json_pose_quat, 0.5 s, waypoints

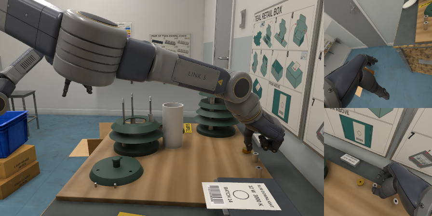R 649 -494 58, 25 32 -91, 78 -62 0, 15, tips 15 26 125, 15 69 125, 6 43 74, -10 40 66, -21 39 60. L 435 273 119, 0 0 -100, -100 0 0, 96, tips 15 12 123, 21 -106 124, 4 -106 125, -13 -107 122, -28 -104 102. Base. Camera 67 -813 321, 60 76 -25, 79 -62 0
{"right": {"position": [0.649, -0.494, 0.058], "rotation": [0.092, -0.882, -0.424, -0.186], "gripper": 0.015, "thumb": [0.015, 0.026, 0.125], "index": [0.015, 0.069, 0.125], "middle": [0.006, 0.043, 0.074], "ring": [-0.010, 0.040, 0.066], "little": [-0.021, 0.039, 0.060]}, "left": {"position": [0.435, 0.273, 0.119], "rotation": [0.000, 0.707, -0.707, -0.001], "gripper": 0.096, "thumb": [0.015, 0.012, 0.123], "index": [0.021, -0.106, 0.124], "middle": [0.004, -0.106, 0.125], "ring": [-0.013, -0.107, 0.122], "little": [-0.028, -0.104, 0.102]}, "base": [0.000, 0.000, 0.000]}

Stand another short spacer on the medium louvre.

{"right": {"position": [0.649, -0.493, 0.032], "rotation": [0.090, -0.883, -0.420, -0.189], "gripper": 0.016, "index": [0.016, 0.068, 0.126], "middle": [0.006, 0.044, 0.074], "little": [-0.021, 0.039, 0.059]}}
